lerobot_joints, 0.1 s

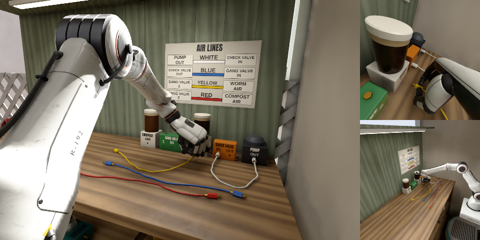R joints -10 32 80 -65 80 98, 754 -20 22, 25 1 -97, 2 -100 0, 0, tips 25 51 155, 26 79 157, 9 65 88, -14 62 79, -31 59 72. Torso joints 376. Base. Camera 1 -210 329, 93 32 -19, 34 -94 4
{"j1.pos": -10.3, "j2.pos": 31.8, "j3.pos": 79.9, "j4.pos": -65.3, "j5.pos": 80.0, "j6.pos": 97.8, "grip.pos": 0, "thumb_x.pos": 25.1, "thumb_y.pos": 50.9, "thumb_z.pos": 155.2, "index_x.pos": 26.1, "index_y.pos": 78.5, "index_z.pos": 156.9, "middle_x.pos": 9.2, "middle_y.pos": 64.6, "middle_z.pos": 88.4, "ring_x.pos": -14.0, "ring_y.pos": 61.6, "ring_z.pos": 79.3, "little_x.pos": -31.3, "little_y.pos": 59.2, "little_z.pos": 72.0, "t1.pos": 376.3, "forward.pos": 0.0, "left.pos": 0.0, "turn_left.pos": 0.0}

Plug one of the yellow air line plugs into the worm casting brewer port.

{"j1.pos": -9.8, "j2.pos": 35.5, "j3.pos": 74.4, "j4.pos": -65.1, "j5.pos": 80.5, "j6.pos": 95.2, "grip.pos": 0, "thumb_x.pos": 29.1, "thumb_y.pos": 70.9, "thumb_z.pos": 144.2, "index_x.pos": 29.1, "index_y.pos": 61.5, "index_z.pos": 146.9, "middle_x.pos": 9.2, "middle_y.pos": 64.6, "middle_z.pos": 88.5, "ring_x.pos": -14.2, "ring_y.pos": 61.7, "ring_z.pos": 79.1, "little_x.pos": -30.6, "little_y.pos": 59.0, "little_z.pos": 72.4, "t1.pos": 376.4, "forward.pos": 0.0, "left.pos": 0.0, "turn_left.pos": 0.0}
